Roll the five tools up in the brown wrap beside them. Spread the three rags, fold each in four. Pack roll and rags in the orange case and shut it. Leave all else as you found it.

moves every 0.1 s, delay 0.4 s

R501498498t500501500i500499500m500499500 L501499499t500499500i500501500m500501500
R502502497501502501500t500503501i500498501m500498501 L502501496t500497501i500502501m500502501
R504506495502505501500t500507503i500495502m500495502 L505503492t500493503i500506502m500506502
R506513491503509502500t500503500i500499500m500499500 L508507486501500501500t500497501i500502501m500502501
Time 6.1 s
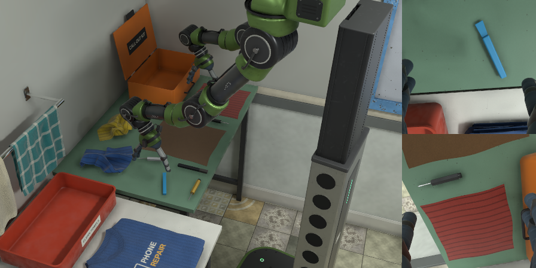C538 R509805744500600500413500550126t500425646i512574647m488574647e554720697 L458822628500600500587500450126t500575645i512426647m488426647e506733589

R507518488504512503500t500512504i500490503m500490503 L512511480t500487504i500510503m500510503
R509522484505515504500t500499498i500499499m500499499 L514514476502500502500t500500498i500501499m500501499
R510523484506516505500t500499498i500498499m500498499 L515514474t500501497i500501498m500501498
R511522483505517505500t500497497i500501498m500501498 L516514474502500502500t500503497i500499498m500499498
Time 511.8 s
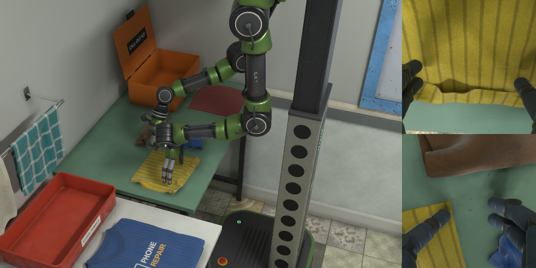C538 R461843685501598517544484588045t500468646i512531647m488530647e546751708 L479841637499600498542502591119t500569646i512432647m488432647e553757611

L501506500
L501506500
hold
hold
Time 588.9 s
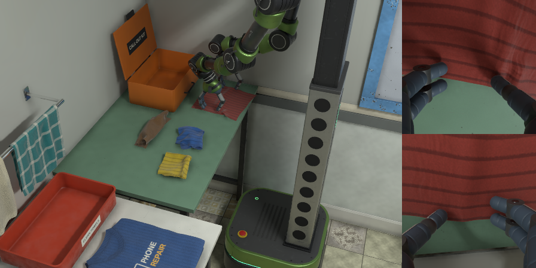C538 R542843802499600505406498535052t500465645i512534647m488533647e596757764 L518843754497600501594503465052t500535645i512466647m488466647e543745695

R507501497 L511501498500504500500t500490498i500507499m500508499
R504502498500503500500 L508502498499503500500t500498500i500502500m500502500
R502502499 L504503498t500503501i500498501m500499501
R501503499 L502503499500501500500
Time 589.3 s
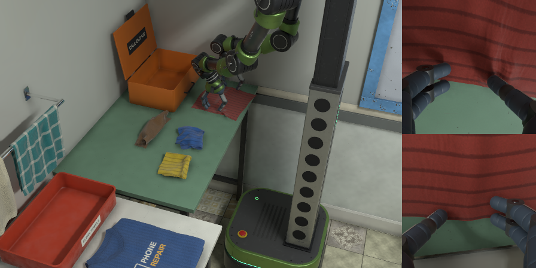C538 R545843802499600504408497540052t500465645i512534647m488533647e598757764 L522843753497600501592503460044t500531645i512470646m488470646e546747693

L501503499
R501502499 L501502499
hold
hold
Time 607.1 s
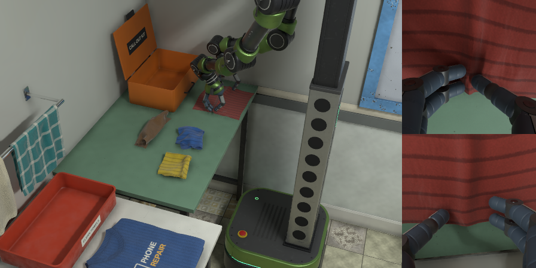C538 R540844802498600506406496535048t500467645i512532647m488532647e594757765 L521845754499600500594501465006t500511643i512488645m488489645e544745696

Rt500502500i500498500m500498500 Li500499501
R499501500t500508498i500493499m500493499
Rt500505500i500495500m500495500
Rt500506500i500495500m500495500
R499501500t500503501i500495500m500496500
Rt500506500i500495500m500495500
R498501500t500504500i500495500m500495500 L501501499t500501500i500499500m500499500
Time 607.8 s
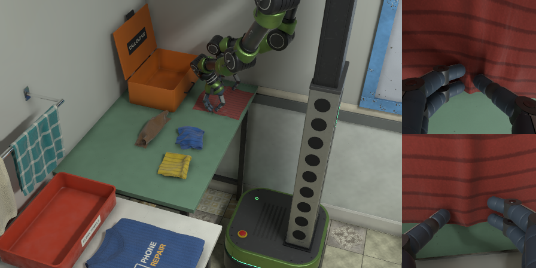C538 R540844802498600505406497534043t500469645i512529647m488529647e594757765 L521845754499600500594501465009t500514645i512487646m488488646e544745696

Rt500506500i500495500m500493500 L502501498t500500501m500499501
R498502500t500509500i500495500m500495500 L503501498t500502501
Rt500506501i500495500m500495500 L505501497t500498499i500502499m500502499
Ri500495500m500495500 L506502497t500491496i500508497m500508497
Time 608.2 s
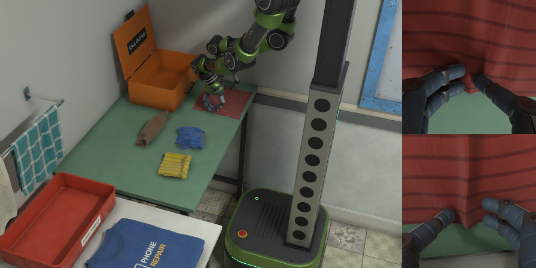C538 R539844803498600505406497535031t500475645i512523646m488523646e594757766 L521845754499600500594501465010t500514645i512487646m488488646e544745695

Rt500503501i500495500m500495500 L506502497500499499500t500484493i500513495m500513495
Rt500504500i500495500m500495500 L505501498t500483492i500514495m500513495
Rt500505500i500495500m500495500 L503500498i500511496m500510496
Rt500504500i500495500m500495500
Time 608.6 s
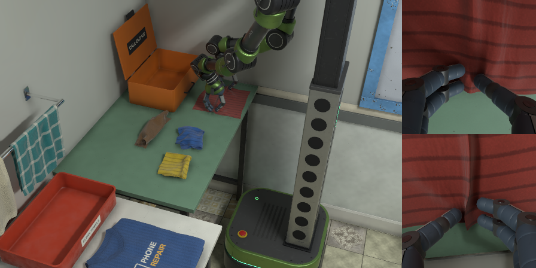C538 R539845803498600506406496535017t500483645i512517647m488517646e593757766 L522845753498600500594502465010t500514645i512487646m488488646e544746695

Rt500504501i500495500m500495500 Lt500488494m500510496
Rt500504501i500495500m500495500 L501500499i500511496
Rt500499500i500494500m500494500
Ri500494500m500494500
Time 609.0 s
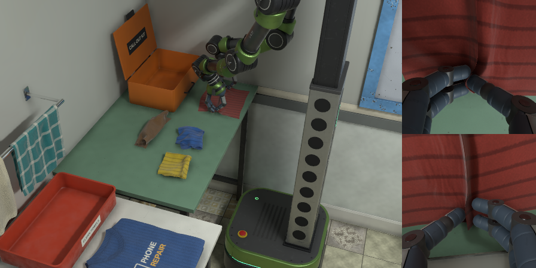C538 R539845803498600506406496535007t500488645i512512647m488511647e593757766 L523845753499600500594501466000t500506642i512493644m488494644e545746694

Ri500493499m500493499 Lt500487494
Rt500506498i500496498m500496498 L501500499m500510496
Rt500515494i500491495m500491495
Rt500522490i500485492m500486492 Li500511495m500511495
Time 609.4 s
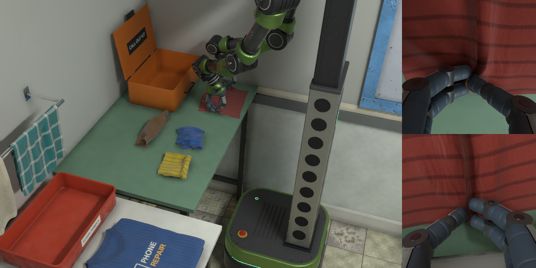C538 R538844803498600506406496535000t500490646i512508648m488507647e593757766 L523845753499600500594501466000t500506642i512494644m488495644e545746694

Rt500521489i500483491m500485491
hold
Rm500485492
Ri500485492
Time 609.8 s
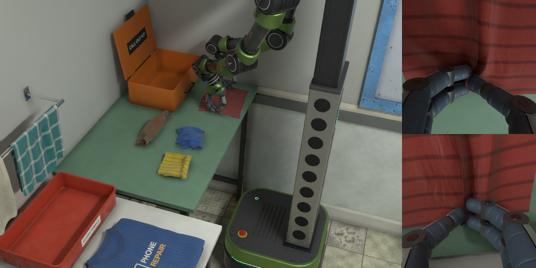C538 R538844803498600506406496535000t500490645i512505647m488503647e593757766 L523845753499600500594501466000t500506642i512494644m488495644e545747694

hold
R501500499 L501499499500501501500
R501498499 L500498499
R502497499500500501500 L500497499501500502500
R502496499 L500495499501500502500
R501494498501500502500 L501494499501500503500
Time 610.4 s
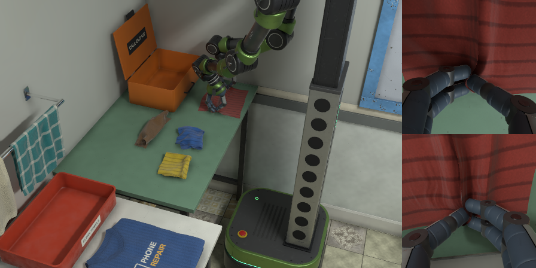C538 R538845803498600506406496535000t500492644i512504646m488503646e593757766 L524845753499600500594501466000t500506642i512494644m488495644e545747694

R500492498502500503500 L501493499501500503500
R501491499502500504500 L501492499502500504500
R501492499502500504500 L501492498502500504500
R501494499 L501494499
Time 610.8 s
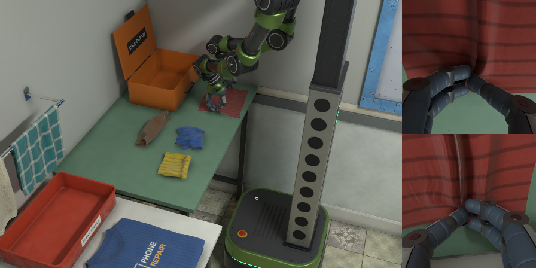C538 R539844803497600505406495535000t500492644i512504646m488503646e594757766 L523844753498600501594503465000t500506642i512494644m488495644e547748692

hold
hold
hold
hold
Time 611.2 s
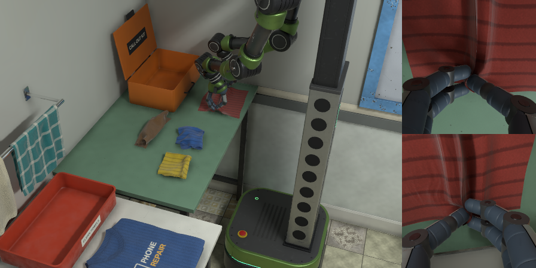C538 R539841803493599507407491534000t500492644i512504646m488503646e597757764 L523842753493600503593507465000t500506642i512494644m488495644e549750688

R501499499500500501500 L500499499500500501500
R501495499501499503500 L499495499501500503500
R501490499501499505500 L498490499502500506500
R500483499503500509500 L496484498503500509500
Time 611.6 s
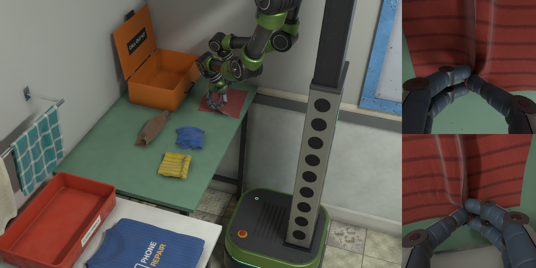C538 R539841803492599508407490534000t500492644i512504646m488503646e598757763 L523841753492600503593508465000t500506642i512494644m488495644e550750688

R499478498504500511500 L494479498504500511500
R497476499504500512500 L491476499505500512500
R494476500504499512500 L490476500505500512500
R490477502503499511500 L488477502504500512500
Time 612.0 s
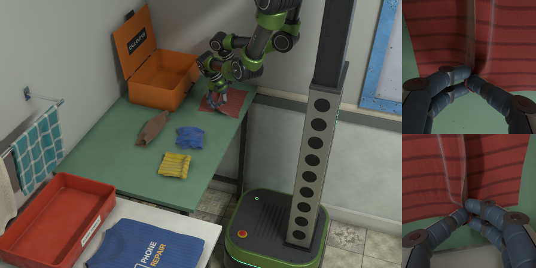C538 R538839803488599509407486534000t500492644i512504646m488503646e602758761 L523839753488599504593513465000t500506642i512494644m488495644e552752684

R488478503503499510500 L487478503503500511500
R487479504503500509500 L486479505503500510500t500487493
R486479505503500509500 L486479504503500509500
R485480505503500508500 L485480504503500508500
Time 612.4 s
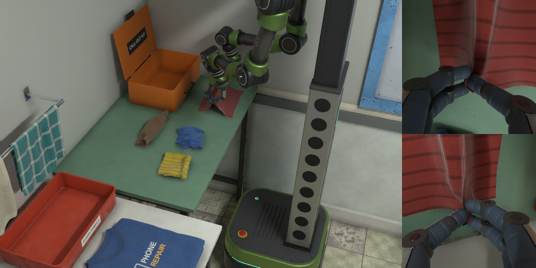C538 R537832803476596513409473533000t500492644i512504646m488503646e608758758 L520832753476597509591526466000t500506642i512494644m488495644e556754679

R484481505503500508500 L484480505503500508500
R483482505503500506500 L482482506503500507500
R481483506502500506500 L481483506502500506500
R480484507502500505500 L480484506502500505500
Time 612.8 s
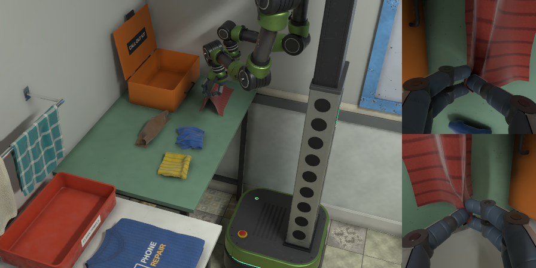C538 R532824805465592516413461531000t500492644i512504646m488503646e610758756 L514825755464592513586538468000t500506642i512494644m488495644e557755676

R480485507502500504500 L480485507501500504500
R480485507502500504500 L479485507501500504500
R480486506501499504500 L480486506501500504500
R483488505 L483488505501500503500
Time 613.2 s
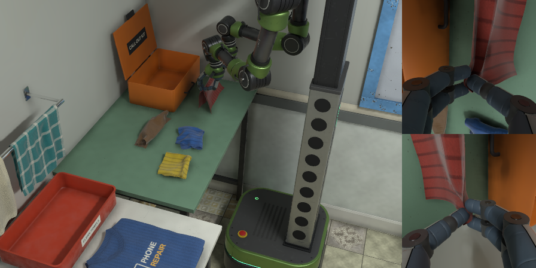C538 R525817807457588519417453529000t500492644i512504646m488503646e608758758 L507817757456588516583547469000t500506642i512494644m488495644e556754677

R487491503501500502500 L487490504501500503500
R493494502
R498497500
hold
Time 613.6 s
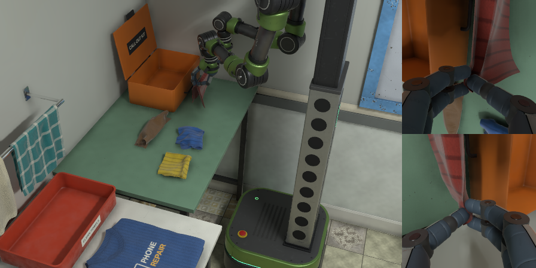C538 R518813810453586521419449528000t500492644i512504646m488503646e605758759 L500813760452586518580551470000t500506642i512494644m488495644e554754680

hold
hold
hold
hold
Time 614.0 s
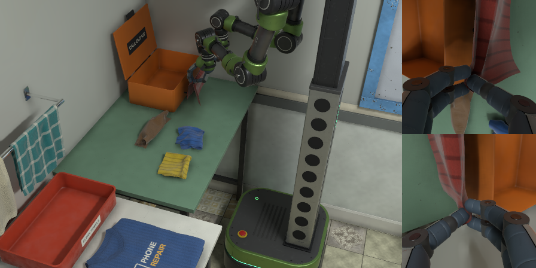C538 R515810811452585521420447528000t500492644i512504646m488503646e602758761 L497810761450585518579553470000t500506642i512494644m488495644e553753681

hold
hold
hold
hold
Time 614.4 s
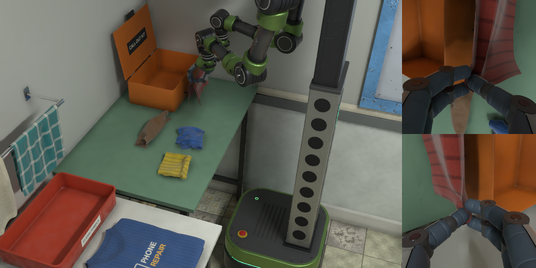C538 R515810811452585522420447528000t500492644i512504646m488503646e603758761 L497810761450585518579553470000t500506642i512494644m488495644e553753681

hold
hold
hold
hold
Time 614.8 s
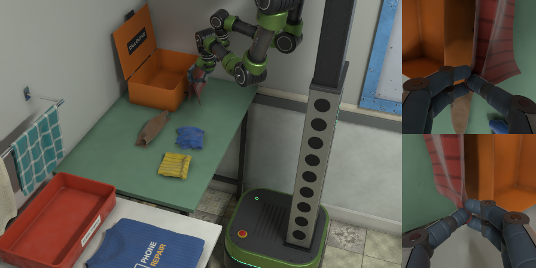C538 R515810811452585522420447528000t500492644i512504646m488503646e603758761 L497810761450585518579553470000t500506642i512494644m488495644e553753681

hold
hold
hold
hold
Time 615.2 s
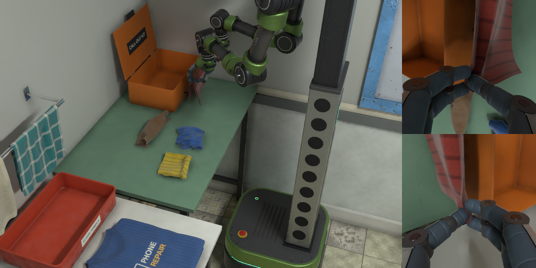C538 R515810811452585522420447528000t500492644i512504646m488503646e603758761 L497810761450585518579553470000t500506642i512494644m488495644e553753681

hold
R500503499 L500503499500500499500
R500507499 L500507499
R500512499500500499500 L500512499
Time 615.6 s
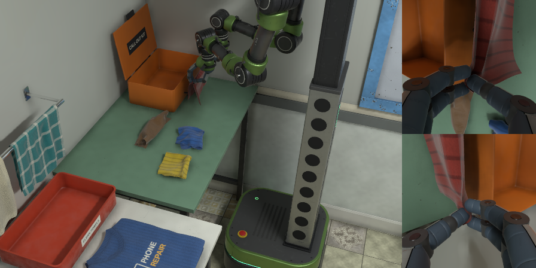C538 R515810811452585522420447528000t500492644i512504646m488503646e603758761 L497810761450585518579553470000t500506642i512494644m488495644e553753681

R502515499499500499500 L501515498500500499500
R505514498 L505515497
R510513496 L510513496
R515510494 L515510494
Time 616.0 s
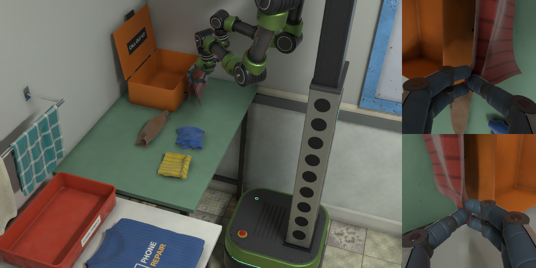C538 R515812811452585522420447528000t500492644i512504646m488503646e602758761 L497812761451585518580553470000t500506642i512494644m488495644e553753681

R519508492 L518508493
R520506492 L520506492
R520506492 L521506492
R520506492 L520507492
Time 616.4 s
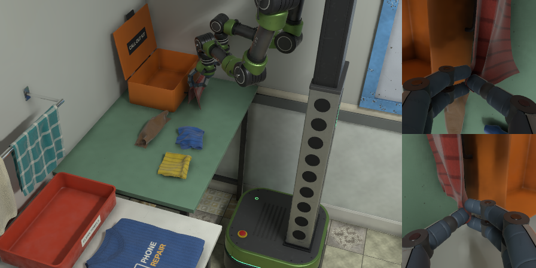C538 R516817811452585521419448528000t500492644i512504646m488503646e603758761 L498817761451585518580552470000t500506642i512494644m488495644e553753681

R520507492 L520507492
R520507493 L520508492
R520508492 L520508492
R519509492 L519509492
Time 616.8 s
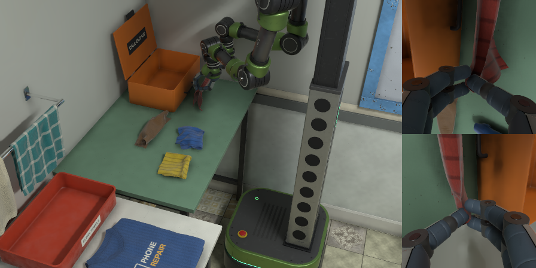C538 R522820808452585521419448528000t500492644i512504646m488503646e609758757 L504820758451585518580552470000t500506642i512494644m488495644e557755677

R519510492 L519509493
R519511493 L518511492500500499500
R518511493500500499500 L518512493
R518512493 L517512493
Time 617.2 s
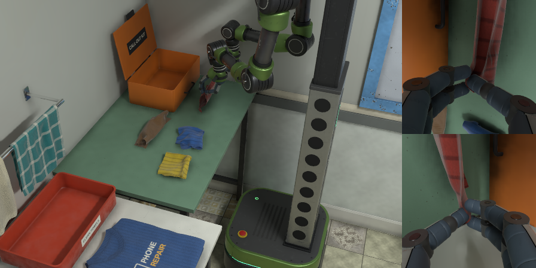C538 R529822806452586521419448528000t500492644i512504646m488503646e615757754 L511823756451585518580552470000t500506642i512494644m488495644e560756673

R517512493 L517513493
R517513494 L517513493500500499500
R517514494500500499500 L517514493
R516514494 L516514494500500498500
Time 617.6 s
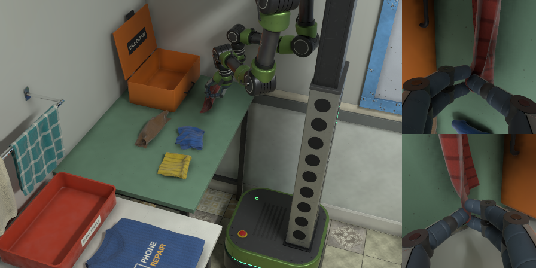C538 R536827803453586521419449528000t500492644i512504646m488503646e620756750 L518827753452586518580551470000t500506642i512494644m488495644e563757669

R516514493500500498500 L516514494
R516514494499500498500 L516514494499500498500
R516514494499500498500 L516515493499500498500
R516514494499500498500 L516514494499500498500
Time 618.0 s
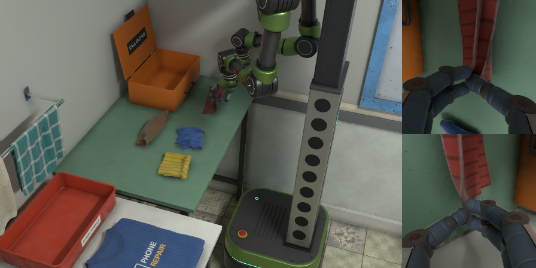C538 R541831801453586520419449528000t500492644i512504646m488503646e623756747 L523831751452586518581551470000t500506642i512494644m488495644e564757667

R516514493500500498500 L515514494
R513512495 L513512495500500499500
R510509496 L510509495500500499500
R506505497 L506505497
